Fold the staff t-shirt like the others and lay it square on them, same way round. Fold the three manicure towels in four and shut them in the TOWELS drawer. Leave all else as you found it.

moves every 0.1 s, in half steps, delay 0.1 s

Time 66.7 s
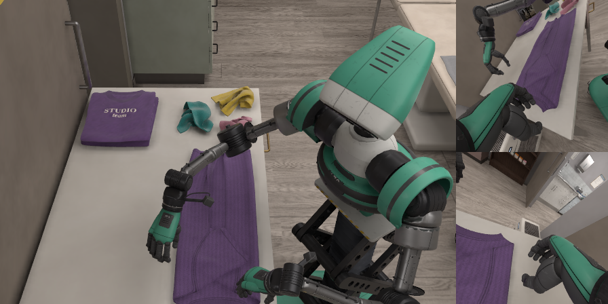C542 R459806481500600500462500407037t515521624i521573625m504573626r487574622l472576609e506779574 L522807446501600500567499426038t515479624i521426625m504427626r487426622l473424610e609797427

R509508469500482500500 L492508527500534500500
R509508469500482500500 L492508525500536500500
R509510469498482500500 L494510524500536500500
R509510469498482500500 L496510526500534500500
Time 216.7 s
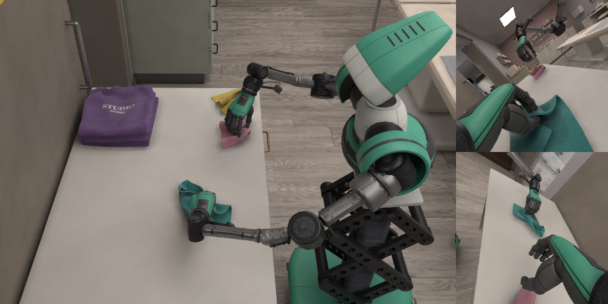C542 R516800615500600500442500419047t515516624i521578626m504578626r487578622l472580609e596789667 L487826541508587549488550414011t515467625i521442626m504439626r487444622l472439609e555778477

L499500496t500495500i500506500m500506500l500504500
L501500496t500495500i500507499m500506500r500505500l500504500
Lt500494499i500507498m500506499l500504500
L500498498t500492499m500507499l500505500
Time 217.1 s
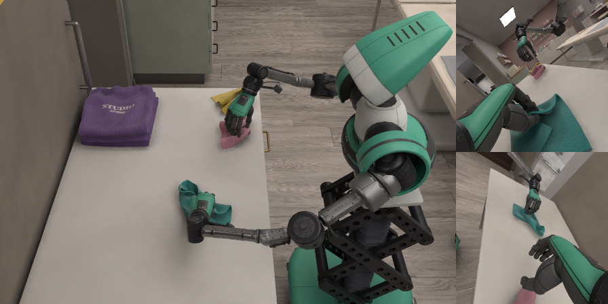C542 R516800615500600500442500419047t515516624i521578626m504578626r487578622l472580609e596789667 L487826540508587549488550414003t515464625i521447626m504446626r487451622l472444609e555778476

Lt500494498i499504498m500503498l500505500
Lt501478492i498512495m500506496
Lt504464483i497521491m501510494
Lt506455475i497527487m501514493
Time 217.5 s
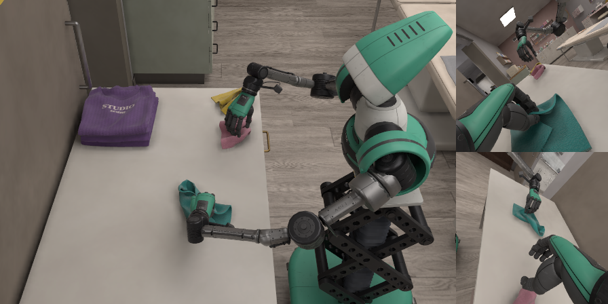C542 R516800615500600500442500419047t515516624i521578626m504578626r487578622l472580609e596789667 L487825540508587549488550414001t515463625i521448626m504447626r487453622l472450609e555778476

hold
Lt506455474
hold
L502494501498500500500t506455474
L503488505496500501500
